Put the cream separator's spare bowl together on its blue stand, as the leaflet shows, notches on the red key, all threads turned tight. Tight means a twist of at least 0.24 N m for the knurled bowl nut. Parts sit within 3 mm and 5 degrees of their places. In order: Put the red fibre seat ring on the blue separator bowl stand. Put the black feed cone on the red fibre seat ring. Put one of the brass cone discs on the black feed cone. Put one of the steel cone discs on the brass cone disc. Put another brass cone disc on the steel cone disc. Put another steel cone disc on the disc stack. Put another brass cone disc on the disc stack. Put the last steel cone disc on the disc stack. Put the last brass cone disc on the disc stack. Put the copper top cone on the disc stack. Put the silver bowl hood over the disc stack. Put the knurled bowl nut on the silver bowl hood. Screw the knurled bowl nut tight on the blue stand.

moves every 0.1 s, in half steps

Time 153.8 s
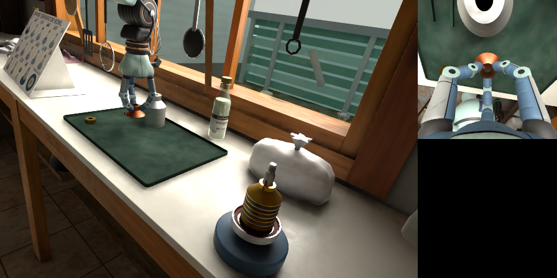C525 R461563433503600504556502417022t500482647i516509647m483510646e422455370

R541438444515462482500
R550448435515450476500
R551458431512448473500
R550462433510450469500
R551464431504448467500
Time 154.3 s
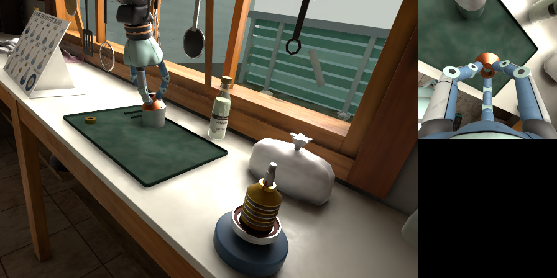C525 R475550416521595522586492450022t500482647i516509647m483510646e414445349

R552464429497448468500
R555464428487450470500
R556466426481450474500
R558466425478448477500
R561466424473448481500
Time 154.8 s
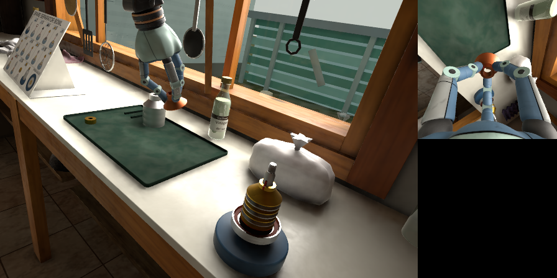C525 R490540395534591523594465499022t500482647i516509647m483510646e408441339

R561466424471448482500
R561468424470448484500
R561470424469448486500
R562474423468448488500
R562476423468448494500
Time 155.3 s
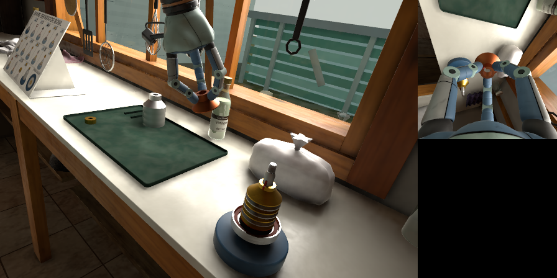C525 R507532374537592514575462553022t500482647i516509647m483510646e409441337

R563478423468448503500
R562482427471448511500
R561486429472450518500
R561488429474450523500
R561492429479448526500
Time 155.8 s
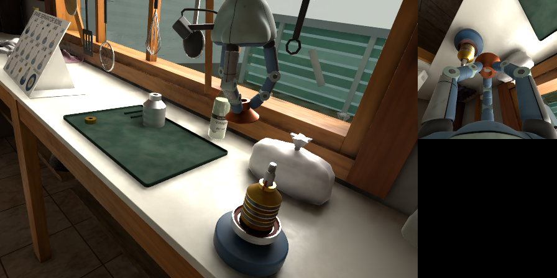C525 R524527353517598504543489590022t500482647i517509647m483510646e427448337

R558496430487452525500
R557502429491456524500i493494496
R549518441494466519500
R538534456497478512500
R521534474498488505500
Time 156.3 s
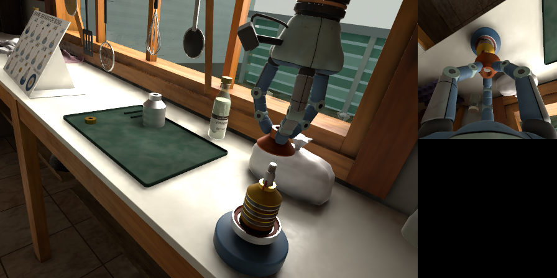C525 R536532337498600500513500599022t500481647i517509647m483510646e450463334

R506528492
R500518500
R500508500
R500504500
hold
